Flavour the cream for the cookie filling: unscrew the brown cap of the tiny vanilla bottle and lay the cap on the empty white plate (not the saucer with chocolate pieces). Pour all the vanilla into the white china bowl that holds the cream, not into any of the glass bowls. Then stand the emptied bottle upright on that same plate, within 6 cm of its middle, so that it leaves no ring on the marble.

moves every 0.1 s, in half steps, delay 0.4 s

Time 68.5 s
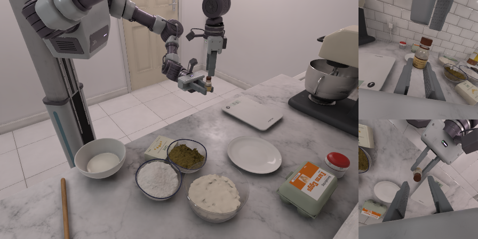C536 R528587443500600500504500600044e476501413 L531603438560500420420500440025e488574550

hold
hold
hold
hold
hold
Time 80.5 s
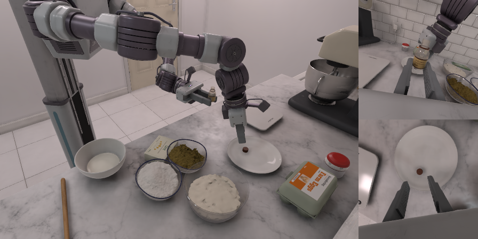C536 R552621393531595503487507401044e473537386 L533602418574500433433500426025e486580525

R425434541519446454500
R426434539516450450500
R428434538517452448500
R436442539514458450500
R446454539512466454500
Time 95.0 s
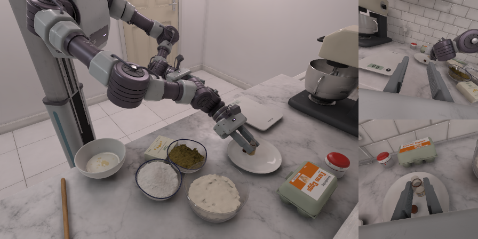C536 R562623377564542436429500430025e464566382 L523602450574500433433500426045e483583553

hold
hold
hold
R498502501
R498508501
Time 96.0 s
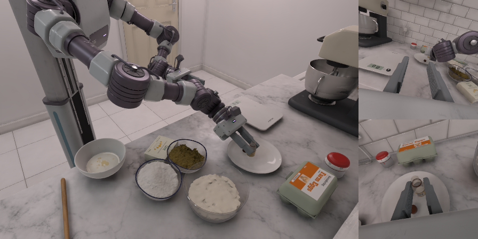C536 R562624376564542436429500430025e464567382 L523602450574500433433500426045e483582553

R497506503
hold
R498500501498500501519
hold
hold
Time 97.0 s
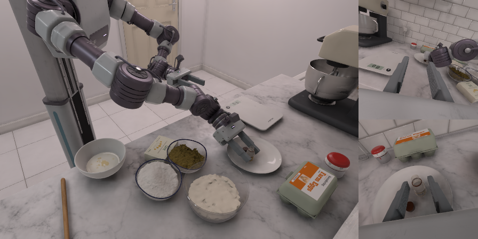C536 R563630377564542435429499430044e465569385 L523602450574500433433500426045e483583553

R478474523
R473460527
R472446528
R470428530500500500500
R471418531
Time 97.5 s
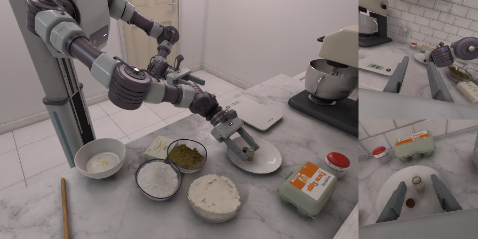C536 R560628379563542435428500430060e464569384 L523602450574500433433500426045e483582553

R475418526
R479428522
R486444514
R489464509
R492482506
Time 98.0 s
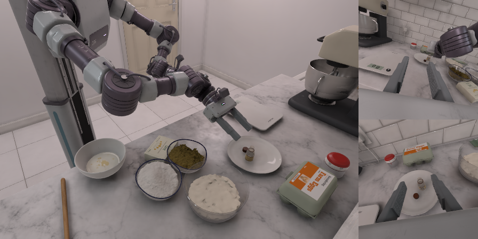C536 R553611386563542435429500430060e460571379 L523602450574500433433500426045e483582553

hold
hold
R498496501
hold
hold
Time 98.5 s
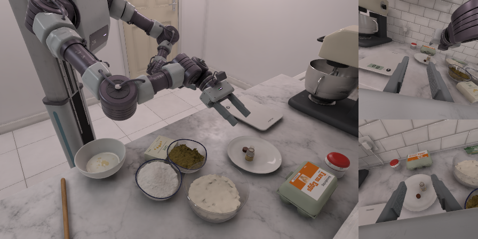C536 R550601389563542435429500430060e457575379 L523602450574500433433500426045e483582553

hold
hold
hold
hold
hold
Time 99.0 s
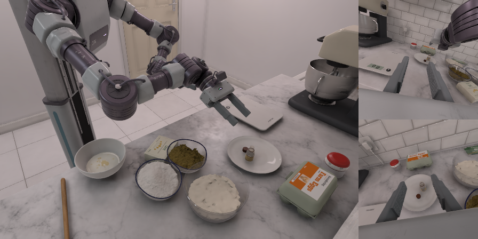C536 R550601389563542435428500430060e457575379 L523602450574500433433500426045e483582553

hold
hold
hold
hold
hold
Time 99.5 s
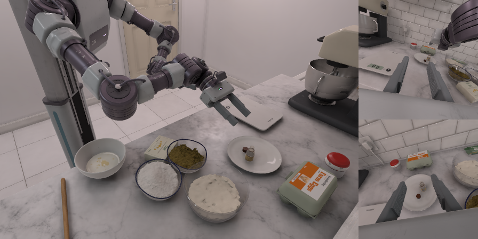C536 R550601389563542435428500430060e457575379 L523602450574500433433500426045e483582553

hold
hold
hold
hold
hold
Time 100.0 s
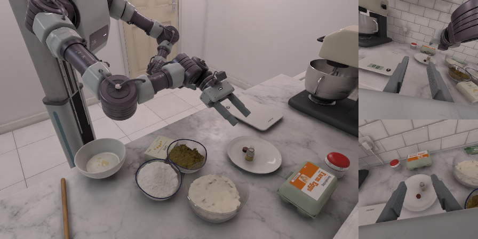C536 R550601389563542435428500430060e457575379 L523602450574500433433500426045e483582553

done
